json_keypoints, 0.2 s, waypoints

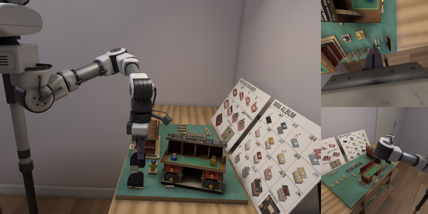R 606 -172 110, 0 -1 -100, -17 -99 0, 3. Base. Camera 544 -921 506, 15 94 -29, 99 -15 3
{"arm": {"points": [605.9, -171.0, 229.5, 608.0, -160.2, 109.5, 604.1, -183.0, 109.6]}, "base": [0.0, 0.0, 0.000]}

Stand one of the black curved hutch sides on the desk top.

{"arm": {"points": [614.3, -139.7, 269.5, 616.1, -128.9, 149.6, 612.7, -148.7, 149.5]}}
